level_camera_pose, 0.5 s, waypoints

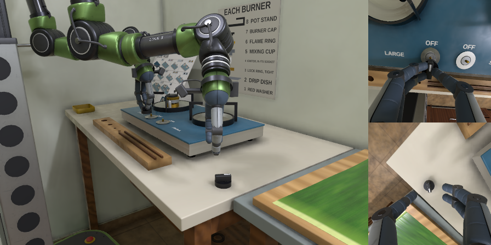R 62 208 576, -1 100 0, 5 0 100, 50, tips 0 -34 145, 12 33 147, -12 33 147. L -142 203 968, 0 100 0, 54 0 -84, 7, tips 0 12 145, 12 -11 146, -12 -12 146. Base. Camera 1131, -1 27 96, 100 3 0
R516552394499600500505500600050t500500500i500500500m500500500 L465551492500600500554500416007t500500500i500500500m500500500 B500500500

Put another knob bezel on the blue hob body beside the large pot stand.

R515559392500600500504500600051 L465551492500600500554500416000t500486494i500513495m500511496
